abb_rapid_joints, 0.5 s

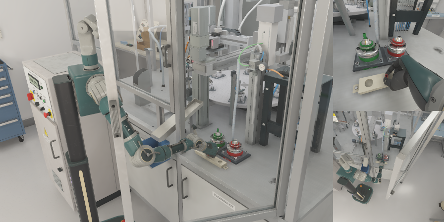R joints 17 29 -24 79 34 -36 43, 613 -181 38, 18 50 -85, 95 -32 1, 0, tips 15 36 123, 17 56 124, 6 44 71, -10 41 63, -21 39 57. Torso joints 806. Base. Camera -186 -1480 1034, 35 83 -43, 91 -41 -5
MoveAbsJ [16.7,29.1,-24.1,78.5,34.3,-36.5,43.5], vmax, fine, tool0;
g_MoveTo 0.0;
Set_thumb [15.4,35.9,123.2];
Set_index [16.8,56.3,124.2];
Set_middle [6.4,43.6,70.8];
Set_ring [-9.7,40.5,63.1];
Set_little [-20.8,38.8,56.7];
Set_torso [806.2];
Set_base [0.0,0.0,0.0];

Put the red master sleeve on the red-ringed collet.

MoveAbsJ [16.6,29.7,-23.5,81.0,33.9,-38.6,44.5], vmax, fine, tool0;
Set_thumb [17.2,51.1,117.6];
Set_index [18.8,42.2,118.2];
Set_middle [6.4,43.7,65.7];
Set_ring [-9.6,40.6,58.0];
Set_little [-20.7,39.7,52.8];
Set_base [-0.2,0.0,0.0];
